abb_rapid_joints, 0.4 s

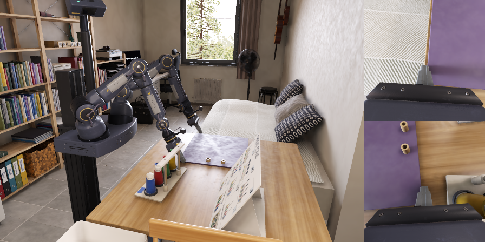R joints -47 71 -36 104 8 -6 25, 530 -50 838, 52 -3 -85, -2 -100 3, 0. L joints 15 48 -22 102 -62 -13 36, 527 404 837, 52 4 -86, 2 -100 -3, 0. Torso joints 575. Base. Camera 865 -1249 1465, -26 91 -31, 96 28 0
T_ROB_R: MoveAbsJ [-46.9,71.0,-36.5,104.5,8.2,-6.2,24.5], vmax, fine, tool0;
T_ROB_R: g_MoveTo 0.0;
T_ROB_L: MoveAbsJ [15.1,48.1,-22.3,101.5,-62.2,-13.1,36.1], vmax, fine, tool0;
T_ROB_L: g_MoveTo 0.0;
Set_torso [575.5];
Set_base [0.0,0.0,0.0];

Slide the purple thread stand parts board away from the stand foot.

T_ROB_R: MoveAbsJ [-40.9,72.1,-34.4,93.6,5.7,-1.1,22.8], vmax, fine, tool0;
T_ROB_R: g_MoveTo 0.3;
T_ROB_L: MoveAbsJ [31.8,50.6,6.2,91.1,-71.2,4.5,34.5], vmax, fine, tool0;
Set_torso [574.2];
Set_base [0.0,0.1,0.0];
